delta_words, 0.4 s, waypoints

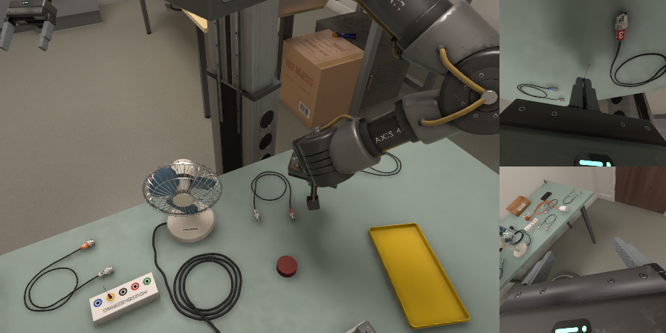R -587 410 840, -11 54 -83, -97 11 20, 110. L 165 621 555, 17 89 42, -93 1 37, 4. Base. Camera 1435, 1 71 70, 100 -1 0

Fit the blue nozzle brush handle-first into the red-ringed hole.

L up 35 away 1 tipaway 0 close 4 B500500500
